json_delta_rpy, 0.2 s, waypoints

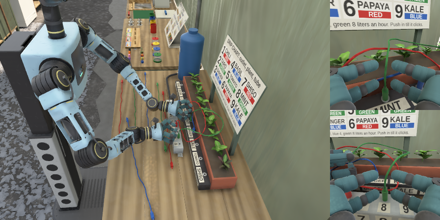R 547 -110 96, 100 9 -1, 9 -100 0, 18, tips 19 -17 109, 19 17 109, -19 17 109, -19 -17 109. L 645 15 108, 96 -29 -1, -30 -96 -2, 18, tips 19 17 109, 19 -17 109, -19 -17 109, -19 17 109. Base. Camera 376 -958 926, 9 77 -63, 100 -9 3

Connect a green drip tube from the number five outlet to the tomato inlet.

{"right": {"position": {"x": -18.3, "y": 1.5, "z": 25.4}, "rotation": {"roll": -0.2, "pitch": -0.4, "yaw": 2.0}, "grip": 0.15, "thumb": {"thumb_x": 0.0, "thumb_y": 0.3, "thumb_z": 0.4}, "index": {"index_x": 0.0, "index_y": -0.3, "index_z": 0.3}, "middle": {"middle_x": 0.0, "middle_y": -0.1, "middle_z": 0.3}, "ring": {"ring_x": 0.0, "ring_y": 0.1, "ring_z": 0.3}}, "left": {"position": {"x": -18.8, "y": 4.3, "z": 24.9}, "rotation": {"roll": 0.2, "pitch": 1.6, "yaw": -2.5}, "grip": 0.15, "thumb": {"thumb_x": 0.0, "thumb_y": -0.6, "thumb_z": 0.2}, "index": {"index_x": 0.0, "index_y": 0.5, "index_z": 0.1}, "middle": {"middle_x": 0.0, "middle_y": 1.0, "middle_z": 0.0}, "ring": {"ring_x": 0.0, "ring_y": -0.3, "ring_z": 0.1}}, "base": {"forward": -0.1, "left": 0.1, "turn_left": 0.0}}
